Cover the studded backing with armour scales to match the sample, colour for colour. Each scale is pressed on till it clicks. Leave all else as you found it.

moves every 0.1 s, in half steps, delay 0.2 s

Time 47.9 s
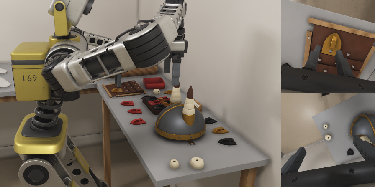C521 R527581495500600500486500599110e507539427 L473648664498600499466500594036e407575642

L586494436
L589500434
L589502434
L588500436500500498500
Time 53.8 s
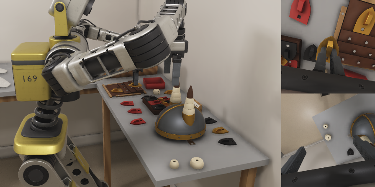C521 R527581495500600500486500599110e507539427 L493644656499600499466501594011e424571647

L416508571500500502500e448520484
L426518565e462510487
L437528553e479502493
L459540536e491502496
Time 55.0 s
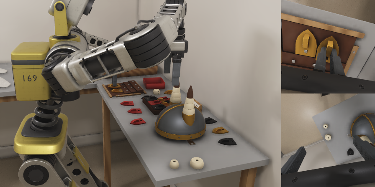C521 R527581495500600500486500599110e507539427 L465656680499600499466501594011e410575643

L500514502502500502500
L500514500
L500516500
L496522499
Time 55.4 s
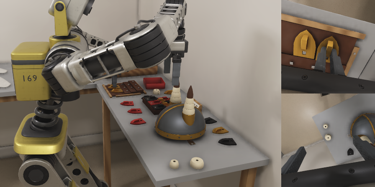C521 R527581495500600500486500599110e507539427 L465658680498600499466500594011e411574644

L492530498
L490536498
L490538498
hold
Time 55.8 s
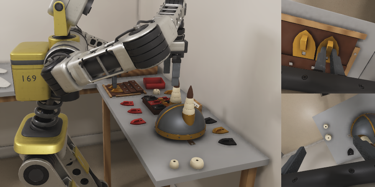C521 R527581494500600500486500599110e507539427 L465659680500600501466499594011e411574644

hold
L496518499
L500504500497500503525
L500500500
hold
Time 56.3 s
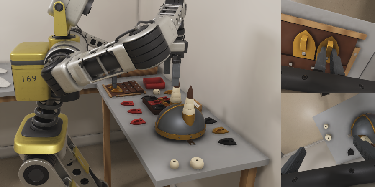C521 R527581494500600500486500599110e507539427 L465659680499600500466499594011e411574644

hold
hold
hold
L500474498
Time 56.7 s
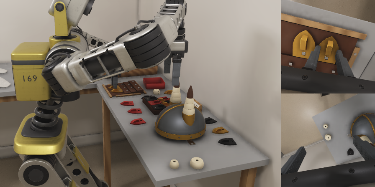C521 R527581495500600500486500599110e507539427 L465659680498600499466500594036e411574644

L504448493
L513434468500502500500
L524438440500504500500
L535458418500504500500
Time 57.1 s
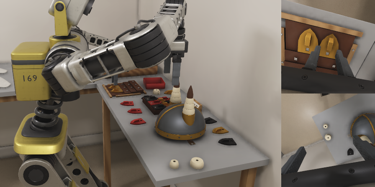C521 R527581495500600500486500599110e507539427 L466651678498600499466500594036e409574643

L541484403500504500500
L542498397500504500500e508504502
L544500395498504500500
L544500395498504498500
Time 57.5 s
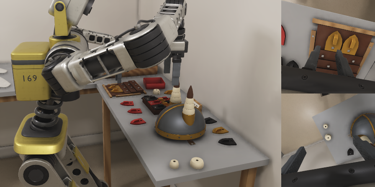C521 R527581495500600500486500599110e507539427 L473644660498600500469499595036e406573642

L542502395
L542504397500504500500
L542506397500504500500
L542510397498504498500
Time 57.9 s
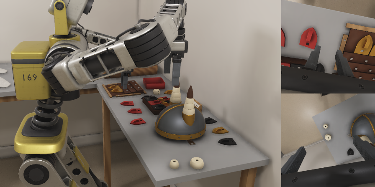C521 R527581495500600500486500599110e507538427 L482644638499600500472500596036e412573644

L541512399498504498500
L540512406498504500500
L535510420
L526508440500502498500
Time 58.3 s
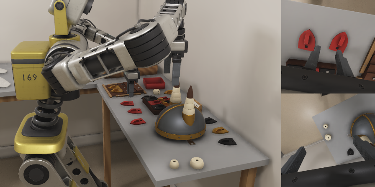C521 R527581495500600500486500599110e507538427 L491646616499600500475500597036e428570647

L518506459
L507502479
hold
L500500500
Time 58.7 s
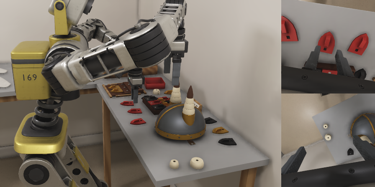C521 R527581495500600500486500599110e507538427 L496648604500600501476499597036e442569647

hold
L502504500
L502522500498504500500
L502542500498508502500
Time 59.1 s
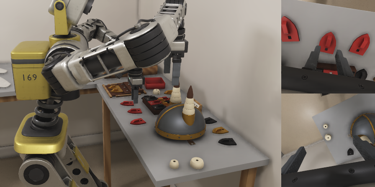C521 R527581495500600500486500599110e507538427 L496648604500600500476500597036e443569646

L500550500
L500546500
L500534500
L500520500
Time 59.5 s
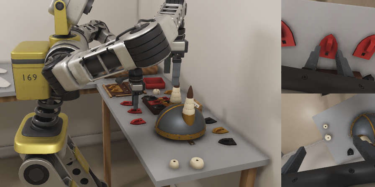C521 R527581495500600500486500599110e507538427 L496656604499600499480501598036e446571646

L500508500
hold
hold
L500500500500500500464
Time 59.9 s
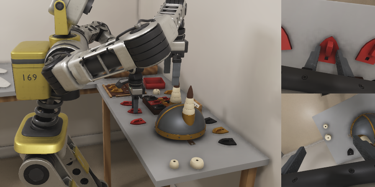C521 R527581495500600500486500599110e507538427 L496660604499600499480501598036e448572646

hold
hold
hold
hold
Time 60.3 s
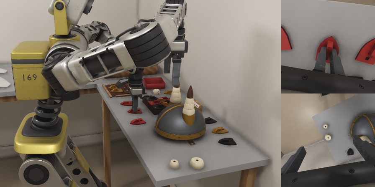C521 R527581495500600500486500599110e507538427 L496660604499600499480501598011e447572646

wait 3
L500476502
L499450504
L495430521500498500500
L488426544500496500500
L480448571500494500500
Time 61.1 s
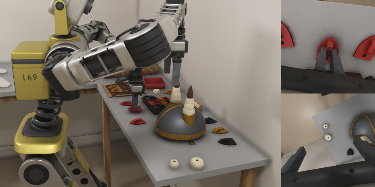C521 R527581495500600500486500599110e507538427 L496655604500600499480501598011e445571646

L473478592502494500500
L470496604502494502500e423510495
L470500604500494502500e434512491
L472500604500494500500e445512490
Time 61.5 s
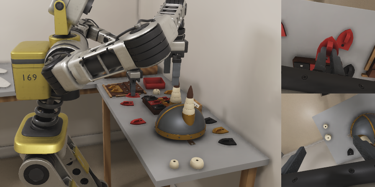C521 R527581495500600500486500599110e507538427 L492644618500600499476501597011e429570647

L470502604502494500500e455508490
L470502604502494502500e465506492
L471504602500494502500e477508493
L473514590500494502500
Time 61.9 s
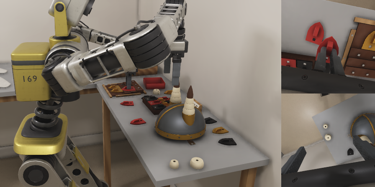C521 R527581495500600500486500599110e507539427 L486644640499600499472501596011e417572645

L479524575502494500500
L487536550
L494542527
L498536510
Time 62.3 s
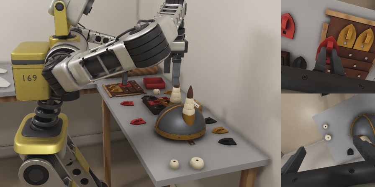C521 R527581495500600500486500599110e507539427 L481647660498600499467501594011e414573645

L500524502500500500500
hold
hold
L500500500
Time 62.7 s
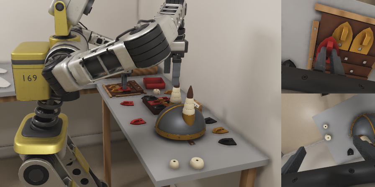C521 R527581495500600500486500599110e507539427 L480654663498600499467500594011e416573645

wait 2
L498506500
L498510500
L500514500
L500514500
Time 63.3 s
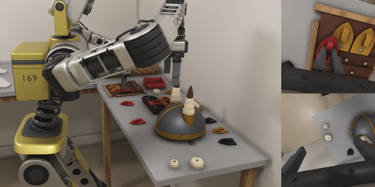C521 R527581495500600500486500599110e507539427 L479655663498600499467500594011e416572645

L498516500
L494522499
L492530498
L490536500
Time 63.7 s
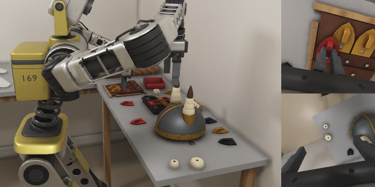C521 R527581494500600500486500599110e507539427 L480657663499600500467500594011e417572645

L490536500
hold
hold
L496520499
L498504500497500503525
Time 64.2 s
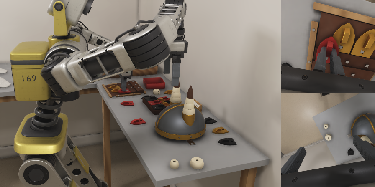C521 R527581494500600500486500599110e507539427 L479657663500600500467500594011e417572645

L500502500
L500500500
hold
hold
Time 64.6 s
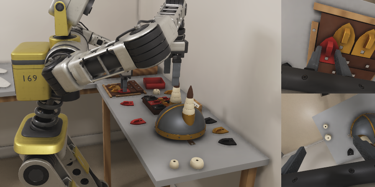C521 R527581495500600500486500599110e507539427 L480657663499600499467501594035e417572645

hold
L500480500
L504458499
L518442492
L537442482500502500500
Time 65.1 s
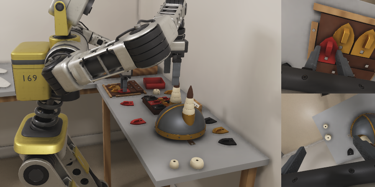C521 R527581495500600500486500599110e507539427 L479656663498600499467501594036e417572645

L560466471502504500500
L576494464
L581508459500502498500
L579510460498504498500
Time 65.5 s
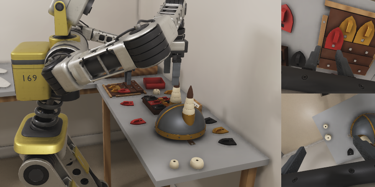C521 R527581495500600500486500599110e507539427 L487645660498600499468500595036e420571646

L572510463500504498500
L564508469
L548506476500502498500
Re500502500 L534504485e534492495
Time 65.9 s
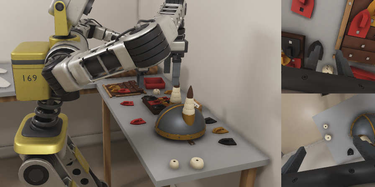C521 R527581495500600500486500599110e507539427 L504647652499600500470500596036e436570647

L516502491
hold
L500500500
hold
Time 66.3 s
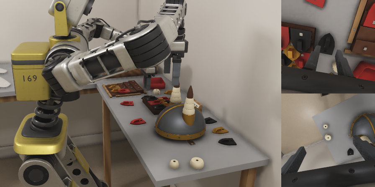C521 R527581495500600500486500599110e507539427 L511648648500600500471500596036e444569646

L502504500
L504522499500502500500
L508542500500504500500
L506550499
